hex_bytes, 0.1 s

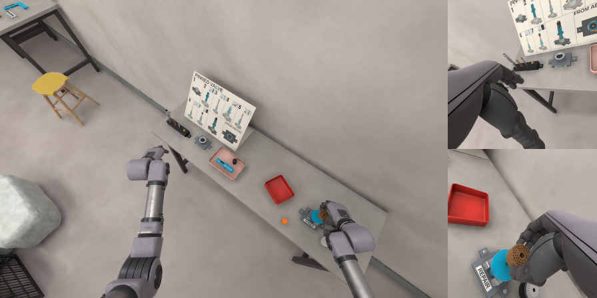R 442 892 124, 1 100 0, 14 0 99, 34, tips 14 21 124, 23 70 126, 5 70 125, -12 41 59, -27 38 53. L -276 817 339, 0 100 0, 4 0 -100, 96, tips 15 12 123, 26 -105 124, 5 -106 125, -16 -106 122, -40 -102 103. Base. Camera 1034, 0 89 45, 100 0 0

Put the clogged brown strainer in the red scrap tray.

83A82C72C8038177E3CB48008008008008008008008008008008008007FD80A7E8800800800800800800000800800800800800800800800800800800800800800800800800800
